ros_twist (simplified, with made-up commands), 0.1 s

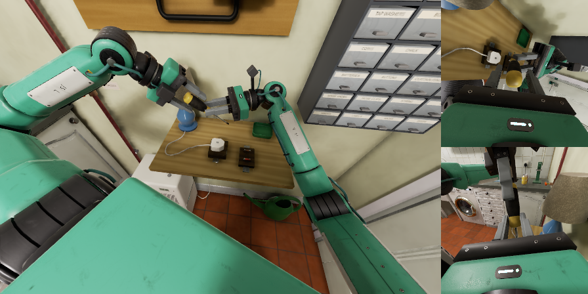R 464 276 1060, -59 80 -13, 78 60 17, 25. L 434 302 1089, 53 -47 -71, 36 -63 69, 54. Camera 123 41 1332, 58 32 -75, 49 -87 0

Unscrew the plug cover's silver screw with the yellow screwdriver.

right_twist: {linear: {x: 0.000, y: 0.000, z: 0.000}, angular: {x: 0.00, y: 0.00, z: 0.00}}
right_gripper: {position: 0.000}
left_twist: {linear: {x: 0.000, y: 0.000, z: 0.000}, angular: {x: 0.00, y: 0.01, z: -0.04}}
left_gripper: {position: 0.054}
